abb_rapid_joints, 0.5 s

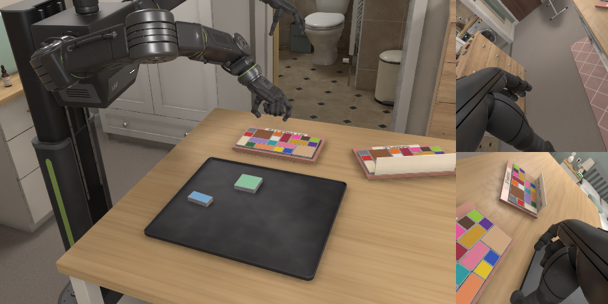R joints 112 20 -117 103 -114 69 -79, 550 -39 977, 1 0 -100, 98 -19 1, 40, tips 13 3 98, 12 75 98, 5 37 62, -9 33 56, -18 33 50. L joints 124 69 -111 105 76 -72 49, 539 359 1091, 0 0 -100, -98 -20 0, 81, tips 13 10 103, 18 -89 104, 3 -90 105, -11 -90 102, -24 -88 86. Torso joints 701. Base. Camera 704 -1089 1496, -22 83 -50, 97 23 -5
T_ROB_R: MoveAbsJ [111.6,20.0,-117.4,102.9,-113.5,69.5,-79.1], vmax, fine, tool0;
T_ROB_R: g_MoveTo 40.1;
T_ROB_R: Set_thumb [12.7,3.2,97.7];
T_ROB_R: Set_index [12.4,75.2,98.3];
T_ROB_R: Set_middle [5.1,36.5,62.4];
T_ROB_R: Set_ring [-8.5,33.4,55.7];
T_ROB_R: Set_little [-17.6,33.2,49.7];
T_ROB_L: MoveAbsJ [123.7,69.4,-111.2,105.2,76.3,-71.9,48.8], vmax, fine, tool0;
T_ROB_L: g_MoveTo 80.6;
T_ROB_L: Set_thumb [12.7,10.3,103.3];
T_ROB_L: Set_index [17.7,-89.0,104.3];
T_ROB_L: Set_middle [3.3,-89.5,105.2];
T_ROB_L: Set_ring [-10.5,-90.1,102.1];
T_ROB_L: Set_little [-23.7,-87.9,85.7];
Set_torso [700.8];
Set_base [0.0,0.0,0.0];

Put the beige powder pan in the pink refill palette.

Stop;
